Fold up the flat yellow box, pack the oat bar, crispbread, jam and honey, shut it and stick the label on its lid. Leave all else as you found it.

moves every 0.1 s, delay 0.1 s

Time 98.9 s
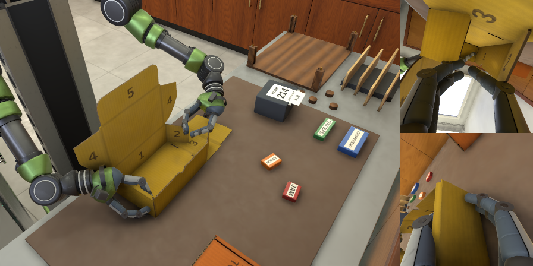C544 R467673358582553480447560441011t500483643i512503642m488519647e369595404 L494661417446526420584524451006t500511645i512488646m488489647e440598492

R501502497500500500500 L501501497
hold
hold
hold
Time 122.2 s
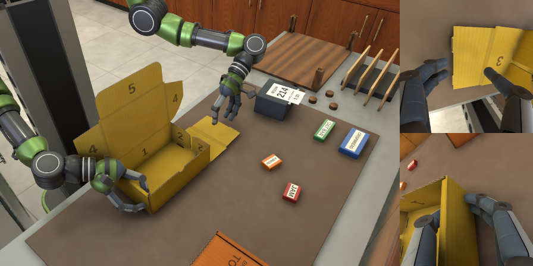C544 R464672360576560474442545432007t500485645i512504643m488512646e357606416 L519669440478595476438467429060t500539646i512462646m488462646e460603487

R497499498t500520491i500484491m500488495 L497499500
Rt500521490i500483491 L493500495
R499499500501500499500 L488500490
R499499500 L485500485
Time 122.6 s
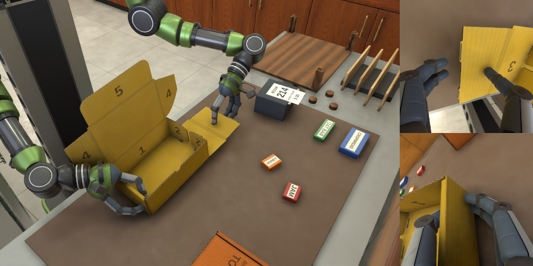C544 R464672359579557478445552435006t500485644i512504643m488512646e358606414 L518669439479595476437468430060t500539646i512462646m488462646e459603487

R499499500500500500500 L485499484
R501499502496500504500 L489499488
R502499505491500508500
R504498506488500511500
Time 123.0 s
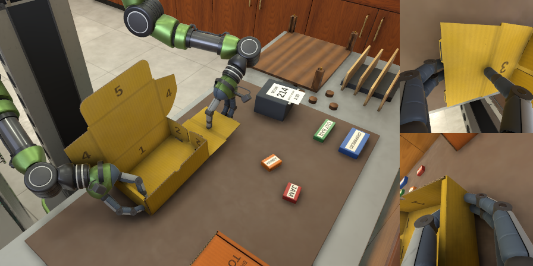C544 R464672359578558476443550434006t500485644i512504643m488512646e358606415 L514669435479595476437468429060t500539646i512462646m488462646e456604486

R504498506487500512500
R502498504491500508500
R501498502495500504500t500518491i500485491m500491496
Rt500514494i500488494m500495498
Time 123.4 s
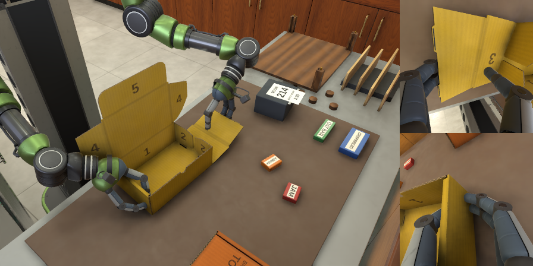C544 R465672360571563468438533429006t500485644i512504643m488511646e356606418 L514669435479595476437468430060t500539646i512462646m488462646e456604486

hold
R498500500500499500500
hold
R499499501
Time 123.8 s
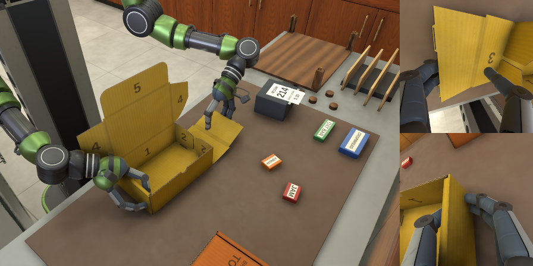C544 R465672360570563468438533429006t500485644i512505643m488511646e356606418 L514669434479595476437468430060t500539646i512462646m488462646e456604486

Rt500515493i500486493m500494497
Rt500518491i500484491m500491496 L494500493499500501500
Rt500521490i500482490m500489495 L487502479496501504500
L479502469494501505500m500500501
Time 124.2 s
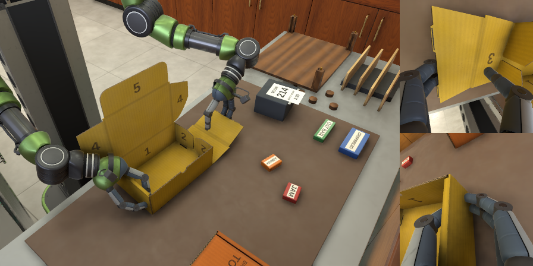C544 R465672360570563468438532428006t500485644i512505643m488511646e356606418 L512669432477594475437466430061t500539646i512461646m488461646e456604486

Rt500515494i500486493m500494498 L475500466494501505500
Rt500513494i500487493m500495498 L477494472495499502500m500501501
Rt500514494i500486493m500494498 L482485479496498499500
R499500501t500517492i500484491m500491496 L486477483496497495500m500504500
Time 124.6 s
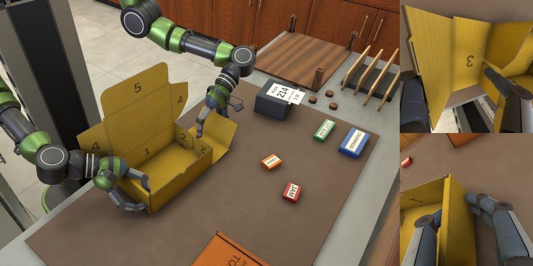C544 R465671360570563468438532428006t500486644i512505643m488512646e356606418 L506668422474592470438460432064t500539646i512459647m488458647e453604485

Rt500519491i500482490m500489495 L486472483496497491500i500504500
Rt500520490m500488495 L483472480497496489500i500505500m500506499
L480473477497496488500
Ri500481490m500489496 L478476475497496489500i500504500m500505499
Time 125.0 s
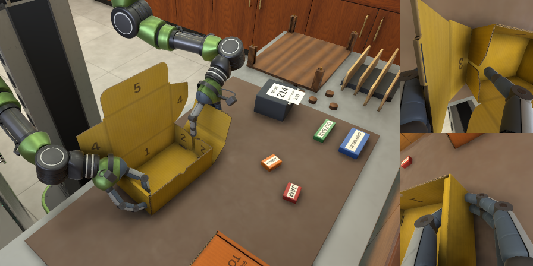C544 R465672360570563468438532428006t500486644i512505643m488511645e356606418 L501659416486593466437465431061t500539646i512461647m488461647e444606488

L477479473495497491500
Rt500518492i500483491m500491497 L479479474494497493500i500503500
Rt500513495i500486493m500495498 L483477478493498496500i500501500
Rt500514494m500494498 L486476481493498498500i500499500
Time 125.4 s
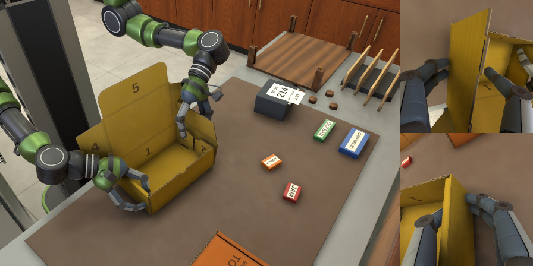C544 R465672360570563468438532428006t500486644i512505643m488511646e356606418 L495652407496592461436467430059t500539646i512464647m488462646e438606492

Rt500517492i500484491m500493497 L487479482492498499500i500498500
Rt500514494i500486493m500495498 L486490481492497499500
L483505479493497497500
Rm500494498 L491505487495498497500
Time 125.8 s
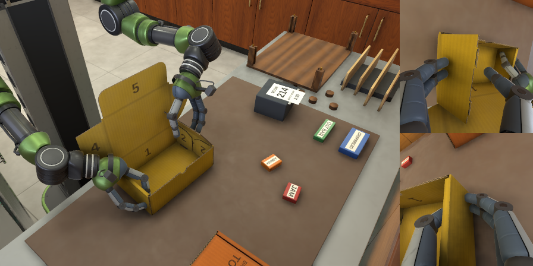C544 R465672360570563468438532428006t500486644i512506643m488512646e356606418 L491647401499589454438463431062t500539646i512462647m488458646e435606494

Rt500516493i500483491m500491497 L505490503m500508500
Rt500518491i500481489m500489495 L522478522
Rt500520490m500488495 L535476536m500507500
Rt500514493i500485492m500493497 L541482543
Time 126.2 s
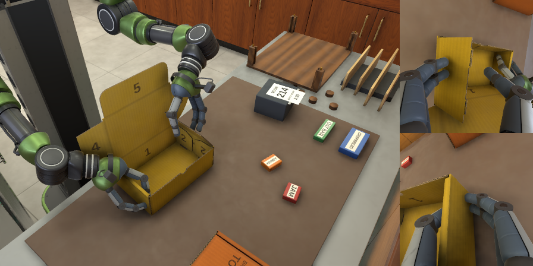C544 R465672360570563468438532428005t500486644i512505643m488511646e356606418 L495643404501587451437463432059t500539646i512462647m488464646e435606493

Rt500513494i500486493m500495498 L543487547500500499500
L545492547m500501500
L547498546500500500500m500497500
L552505543497500504500m500496500
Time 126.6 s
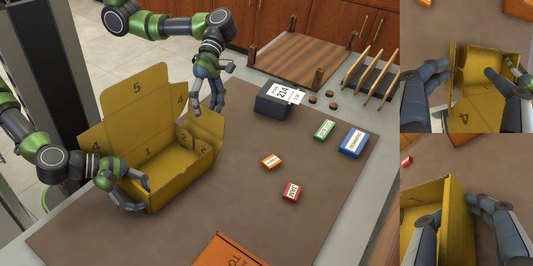C544 R465672360570563468438532428006t500486644i512505643m488512646e356606418 L510640419501587451437462432058t500539646i512462647m488466646e440606491

L557513539492500509500
L550514530490499510500
L532510518492499507500
Lm500499500
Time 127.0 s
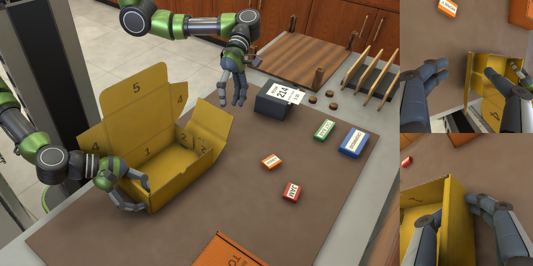C544 R465672360570563468438532428006t500486644i512505643m488512646e356606418 L526644430493582443442450436060t500539646i512462647m488462646e455604489

hold
hold
hold
hold
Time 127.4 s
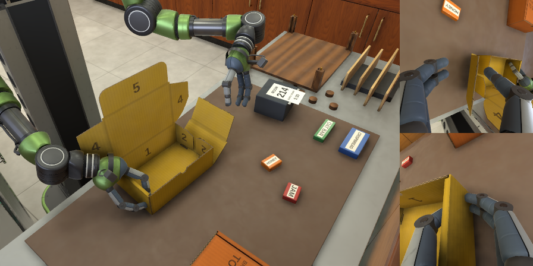C544 R465672360571563468438532428006t500486644i512505643m488512646e356606418 L527644430493581442442449436060t500539646i512462647m488462646e456604489

hold
L504520503496501503500
L506537504493502506500t500503500i500497500m500497500
L499539497492502507500
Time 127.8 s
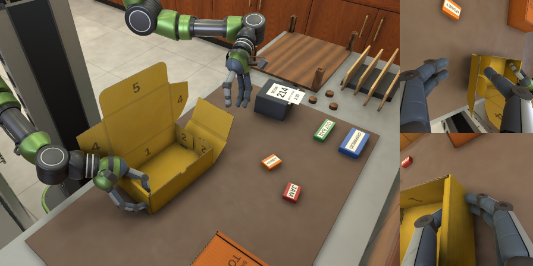C544 R465672360571563468438532428006t500486644i512505643m488512646e356606418 L528649431490579439443446438061t500540646i512462647m488462646e459603489

L488526486494501505500t500504500i500496500m500496500
L475509475498500502500t500505500i500495500m500495500
Rt500514494i500485492m500494498 L468498468501500499500t500505500
Rt500517492i500483491m500492497 L465495465503500497500t500507500i500495500m500495500
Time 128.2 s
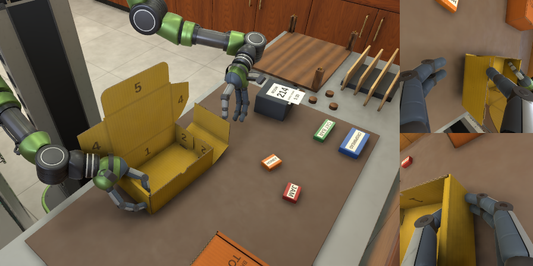C544 R465672360570563468438532428006t500486644i512505643m488512646e356606418 L523655424486575436445440442071t500545646i512457647m488457646e458604488

Rt500513495i500486493m500495499 L465497464504500496500t500506500
L465504465504500496500
L466510467504499496500i500501500m500500501
Rm500495498 L471515472t500494500i500504500m500504500
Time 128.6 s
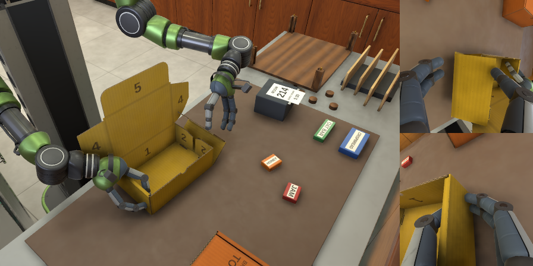C544 R465672360570563468438532428006t500485644i512505643m488512646e356606418 L512656413489579439443445439081t500552645i512454647m488454647e448605488

L478516479502500497500t500487500i500508500m500509500
L484512486501500498500t500479499i500513499m500514499
L489506490500500498500t500478497i500516498m500516498
L490501492500499498500t500474495i500520497m500520497
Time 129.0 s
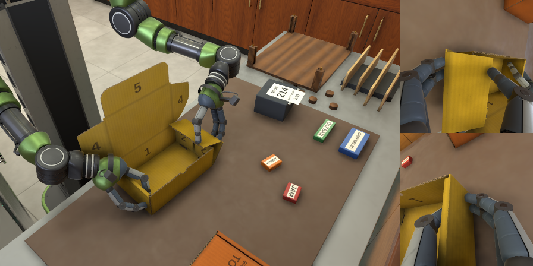C544 R465672360570563468438532428006t500485644i512505643m488512646e356606418 L506660407492580441441448438069t500545645i512458646m488458646e445606488

L489499491501499497500
Rt500515493i500485492m500494497 L486499488504499496500
Rt500517492i500483491m500492497 L484499485506500495500
Rt500519491i500482490m500490496 L486500488504500496500m500521498
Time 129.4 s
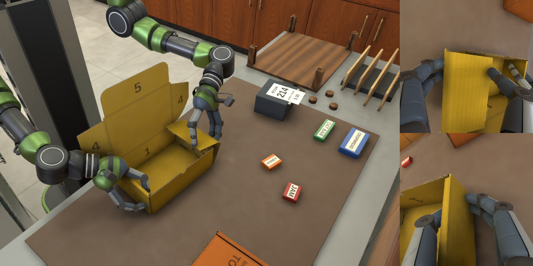C544 R465672360570563468438532428006t500486644i512505643m488512646e356606417 L503659403497583444439454435070t500545645i512458646m488457646e442606489

Rt500520490i500481489m500489496
hold
Rt500517491i500482490m500492497 L496503498499500502500
Rt500513495i500485493m500495499 L497503499
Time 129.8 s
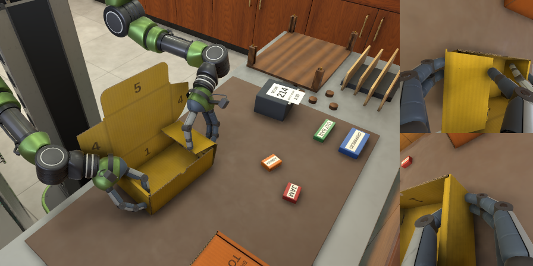C544 R465672360570563468438532428006t500486644i512505643m488511646e356606418 L501659402500584446438458434071t500546645i512458646m488457646e441606490

Rt500515493i500484491m500493498
Rt500519491i500481490m500490496
Rt500520490i500481489m500489495 L497504500497500503500
Rm500489496 L497505500496500505500
Rm500490496 L498507501494500506500
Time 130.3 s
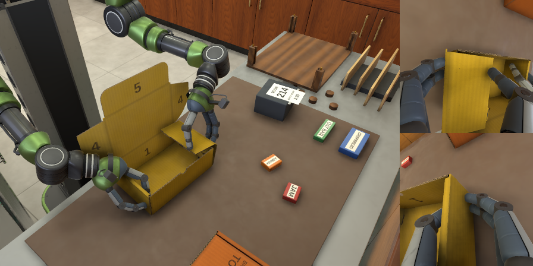C544 R465672360570563468438532428005t500486644i512505643m488511646e356606418 L501658402499584446438457435071t500546645i512459646m488457646e441606490

L497508502494500507500
L497509501494500506500
L496508500
hold
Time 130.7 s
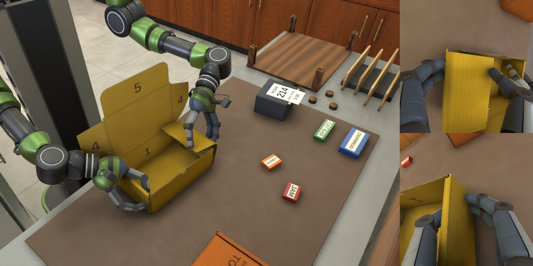C544 R465672360570563468438532428006t500486644i512505643m488511646e356606417 L502659402496581442440452437071t500547645i512459645m488457646e442606489

L495506499498500504500
L495506499
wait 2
L496505499499500503500t500483499i500511500m500513500
L496504499499500502500t500497500i500502500m500502500
L497503499t500500499i500500501m500500501
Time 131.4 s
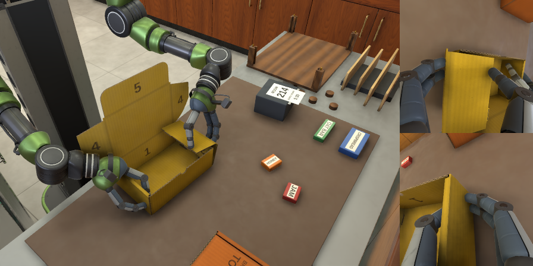C544 R465672360570563468438532428006t500486644i512505643m488511646e356606417 L502659402496581442440452436072t500547645i512459645m488457646e442606489

L498501500499500501500t500499500i500501500m500501500
Rt500517492i500482490m500492497 L501497501499500500500t500499500i500501500m500501500
Rt500513495i500485493m500496499 L502496502t500496501i500503501m500503501
L503496500500500499500t500491500i500505500m500506500
